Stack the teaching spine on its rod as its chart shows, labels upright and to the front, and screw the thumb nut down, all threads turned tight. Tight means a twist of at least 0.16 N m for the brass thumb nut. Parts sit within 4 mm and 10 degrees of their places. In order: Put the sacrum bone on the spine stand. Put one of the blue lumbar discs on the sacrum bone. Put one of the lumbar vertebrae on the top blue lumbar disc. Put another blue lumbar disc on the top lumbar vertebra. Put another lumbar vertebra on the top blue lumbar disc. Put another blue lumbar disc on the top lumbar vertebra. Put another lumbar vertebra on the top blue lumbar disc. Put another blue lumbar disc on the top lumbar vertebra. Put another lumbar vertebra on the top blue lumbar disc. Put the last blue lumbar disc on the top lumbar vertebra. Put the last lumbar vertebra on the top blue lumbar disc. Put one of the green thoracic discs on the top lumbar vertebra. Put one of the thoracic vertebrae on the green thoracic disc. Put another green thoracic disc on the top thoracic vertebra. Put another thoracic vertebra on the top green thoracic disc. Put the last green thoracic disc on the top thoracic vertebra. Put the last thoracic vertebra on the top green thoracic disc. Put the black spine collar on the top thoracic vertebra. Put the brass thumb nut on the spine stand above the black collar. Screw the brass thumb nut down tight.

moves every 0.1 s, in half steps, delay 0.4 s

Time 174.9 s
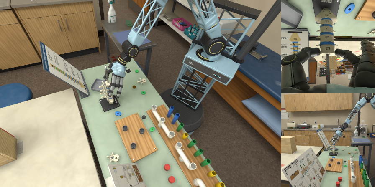C551 R461677408451581467548494412044t500464658i530606671m500531661r470604671e556531469

Rt500493509i500513491m500509507r500513492
Rt500497504i500514490r500515490
Ri500513490m500502503r500512490
R503498501t500502498i500508493r500509493
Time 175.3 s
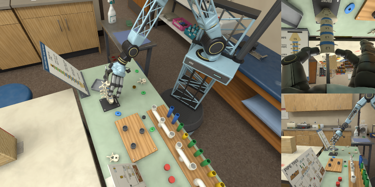C551 R461677408451581467548494412055t500457667i530607670m500536664r470608670e556531469

R504496502t500502497i500506495r500506495
R508492505
R511488507
R517478513r500502498
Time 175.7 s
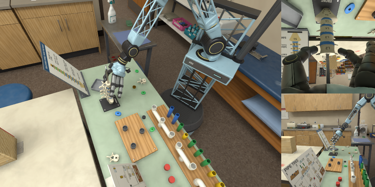C551 R461677408451581467548494412061t500456670i530621660m500540668r470621660e556531469

R526468519
R538470516501502494500t500503496m500497495r500503497
R548486505502504485500t500504493m500495492
R552510488504510473500
